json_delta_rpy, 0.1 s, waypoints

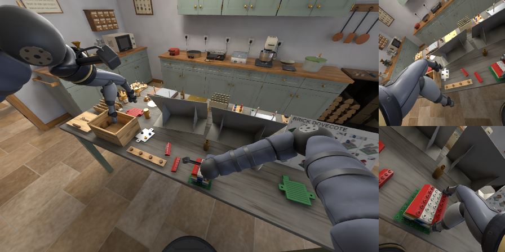R 462 -97 95, 0 0 -100, 94 -35 0, 91, tips 16 -7 124, 24 99 125, 6 99 125, -10 43 56, -22 42 51. L 459 204 484, 0 0 -100, -99 14 0, 93, tips 15 7 124, 23 -101 126, 7 -100 125, -10 -40 66, -22 -40 59. Base. Head 0 43. Camera 133 0 712, 73 0 -68, 0 -100 0

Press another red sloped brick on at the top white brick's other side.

{"right": {"position": {"x": 0.1, "y": -0.9, "z": -2.1}, "rotation": {"roll": -0.3, "pitch": -0.1, "yaw": -0.1}, "grip": 0.79, "thumb": {"thumb_x": -0.2, "thumb_y": 38.7, "thumb_z": 1.1}, "index": {"index_x": -0.8, "index_y": -20.6, "index_z": 2.0}, "middle": {"middle_x": 0.5, "middle_y": -19.4, "middle_z": -1.0}, "ring": {"ring_x": -0.1, "ring_y": 0.3, "ring_z": -0.2}, "little": {"little_x": 0.7, "little_y": -0.8, "little_z": 0.5}}, "left": {"position": {"x": 0.5, "y": -0.2, "z": -0.5}, "grip": 0.96, "thumb": {"thumb_x": 0.1, "thumb_y": 0.4, "thumb_z": -0.1}, "middle": {"middle_x": 0.0, "middle_y": -0.2, "middle_z": 0.0}, "ring": {"ring_x": 0.0, "ring_y": -0.1, "ring_z": -0.6}, "little": {"little_x": -0.1, "little_y": -0.1, "little_z": -0.5}}, "head": {"pan": 0.1, "tilt": 0.0}}
